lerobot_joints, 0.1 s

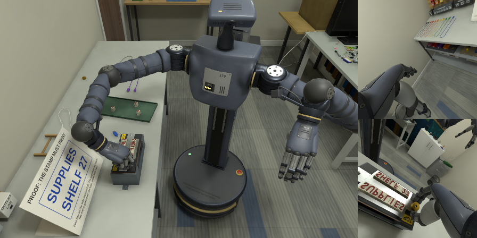R joints 90 37 -95 62 129 -86 -92, 582 -213 925, 1 -1 -100, -39 92 -1, 27, tips 15 25 124, 23 67 125, 6 67 125, -10 40 66, -21 39 60. L joints 74 73 -37 120 79 -98 40, 461 338 1115, 0 0 -100, -100 0 0, 96, tips 15 12 123, 21 -106 124, 4 -106 125, -12 -107 122, -28 -104 102. Torso joints 645. Base. Camera 998 241 1690, -66 -32 -67, -44 90 0
{"right_j1.pos": 90.3, "right_j2.pos": 37.5, "right_j3.pos": -95.2, "right_j4.pos": 61.8, "right_j5.pos": 129.1, "right_j6.pos": -85.5, "right_j7.pos": -91.9, "right_grip.pos": 28, "right_thumb_x.pos": 14.7, "right_thumb_y.pos": 25.5, "right_thumb_z.pos": 124.3, "right_index_x.pos": 23.2, "right_index_y.pos": 67.4, "right_index_z.pos": 125.4, "right_middle_x.pos": 5.9, "right_middle_y.pos": 67.0, "right_middle_z.pos": 125.5, "right_ring_x.pos": -9.6, "right_ring_y.pos": 39.9, "right_ring_z.pos": 65.9, "right_little_x.pos": -21.2, "right_little_y.pos": 39.4, "right_little_z.pos": 59.8, "left_j1.pos": 74.1, "left_j2.pos": 72.6, "left_j3.pos": -37.3, "left_j4.pos": 120.2, "left_j5.pos": 78.5, "left_j6.pos": -97.8, "left_j7.pos": 40.0, "left_grip.pos": 100, "left_thumb_x.pos": 15.1, "left_thumb_y.pos": 12.0, "left_thumb_z.pos": 123.1, "left_index_x.pos": 21.1, "left_index_y.pos": -105.7, "left_index_z.pos": 124.2, "left_middle_x.pos": 4.0, "left_middle_y.pos": -106.2, "left_middle_z.pos": 125.3, "left_ring_x.pos": -12.5, "left_ring_y.pos": -106.9, "left_ring_z.pos": 121.5, "left_little_x.pos": -28.1, "left_little_y.pos": -104.4, "left_little_z.pos": 102.2, "t1.pos": 644.6, "forward.pos": 0.0, "left.pos": 0.0, "turn_left.pos": 0.0}

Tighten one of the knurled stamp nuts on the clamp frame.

{"right_j1.pos": 89.5, "right_j2.pos": 30.1, "right_j3.pos": -94.4, "right_j4.pos": 51.9, "right_j5.pos": 126.3, "right_j6.pos": -98.7, "right_j7.pos": -109.5, "right_grip.pos": 28, "right_thumb_x.pos": 14.5, "right_thumb_y.pos": 25.7, "right_thumb_z.pos": 124.3, "right_index_x.pos": 23.3, "right_index_y.pos": 66.8, "right_index_z.pos": 125.4, "right_middle_x.pos": 5.9, "right_middle_y.pos": 67.2, "right_middle_z.pos": 125.5, "right_ring_x.pos": -9.6, "right_ring_y.pos": 40.0, "right_ring_z.pos": 65.9, "right_little_x.pos": -21.1, "right_little_y.pos": 39.4, "right_little_z.pos": 59.9, "left_j1.pos": 74.0, "left_j2.pos": 72.6, "left_j3.pos": -37.3, "left_j4.pos": 120.3, "left_j5.pos": 78.5, "left_j6.pos": -97.7, "left_j7.pos": 40.1, "left_grip.pos": 100, "left_thumb_x.pos": 15.1, "left_thumb_y.pos": 12.0, "left_thumb_z.pos": 123.1, "left_index_x.pos": 21.1, "left_index_y.pos": -105.7, "left_index_z.pos": 124.2, "left_middle_x.pos": 4.0, "left_middle_y.pos": -106.2, "left_middle_z.pos": 125.3, "left_ring_x.pos": -12.5, "left_ring_y.pos": -106.9, "left_ring_z.pos": 121.5, "left_little_x.pos": -28.1, "left_little_y.pos": -104.4, "left_little_z.pos": 102.2, "t1.pos": 644.8, "forward.pos": 0.0, "left.pos": 0.0, "turn_left.pos": 0.0}
